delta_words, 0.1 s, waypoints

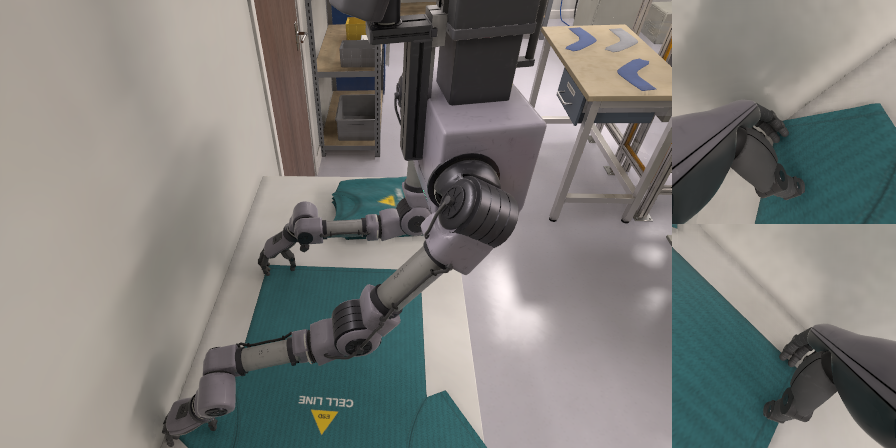R -246 1048 950, 0 100 0, -100 0 -9, 63, tips 15 8 125, 24 86 125, 5 86 125, -14 87 122, -36 87 109. L -401 1048 458, 0 100 0, 99 0 -11, 64, tips 15 -7 125, 24 -86 125, 5 -86 125, -14 -87 122, -36 -87 109. Base. Camera 1868, -4 67 74, 100 6 0

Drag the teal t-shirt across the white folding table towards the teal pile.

R down 4 tipaway 0 open 1t500500500i500500501m500500500r500500500l500500500 L down 4 open 1t500500500m500500500r500500500l501500500 B500500500
